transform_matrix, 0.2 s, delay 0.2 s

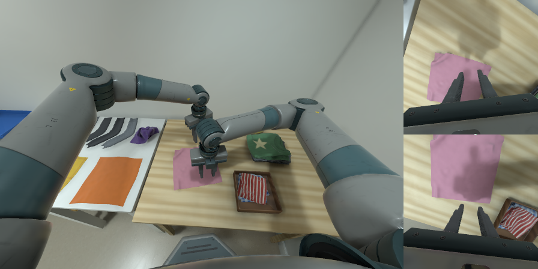R 409 -65 110, 0 0 -100, 4 -100 0, 40. L 621 -52 110, 0 0 -100, 46 -89 0, 40. Base. Camera 136 -10 659, 68 -8 -73, -11 -99 0
right matrix: 0.999 0.038 0.002 0.409 0.038 -0.999 -0.001 -0.065 0.002 0.001 -1.000 0.110; gripper: 0.040
left matrix: 0.887 0.461 0.003 0.621 0.461 -0.887 0.002 -0.052 0.004 0.000 -1.000 0.110; gripper: 0.040
base: 0.000 0.000 0.000

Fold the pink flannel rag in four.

right matrix: 0.999 0.039 0.002 0.405 0.039 -0.999 0.000 -0.048 0.002 0.000 -1.000 0.111
left matrix: 0.973 0.231 0.003 0.619 0.231 -0.973 0.001 -0.037 0.003 -0.001 -1.000 0.112
